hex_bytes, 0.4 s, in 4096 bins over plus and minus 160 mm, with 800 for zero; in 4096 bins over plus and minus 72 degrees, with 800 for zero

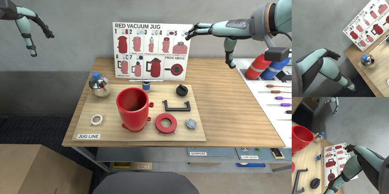R 174 217 323, -8 97 24, -74 -22 63, 81, tips 13 -32 89, 18 110 89, 3 111 91. L -303 206 359, 0 100 0, 0 0 -100, 81, tips 13 10 103, 18 -89 104, 3 -89 105. Base. Head 0 48. Camera 1420, 0 79 61, 100 0 0

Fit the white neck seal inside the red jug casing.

8995DC84B92689F859000800800800800800800800800800800800800800800800000800800800800800800800800800800800800800800
